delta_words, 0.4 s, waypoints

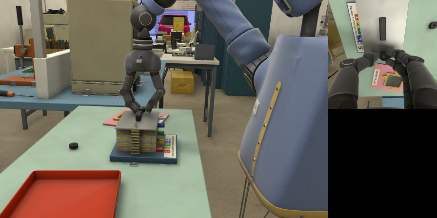R -61 257 883, 0 100 0, -99 0 13, 18, tips 0 -20 175, 15 20 178, -15 20 178. Base. Camera 379, 1 29 96, 100 -3 0

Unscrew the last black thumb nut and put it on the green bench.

R up 2 tipaway 0 open 6t500497500i500503500m500503500 B500500500
